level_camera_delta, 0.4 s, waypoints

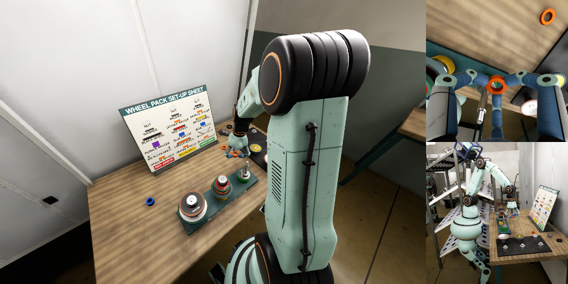R 113 551 479, -1 100 2, 86 0 51, 30, tips 0 -24 132, 20 11 132, -20 11 132. Base. Head -36 44. Camera 1536, 0 69 72, 100 0 0

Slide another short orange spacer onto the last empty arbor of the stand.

R542461442499500499485t500503499i495498498m505498498 B500501500
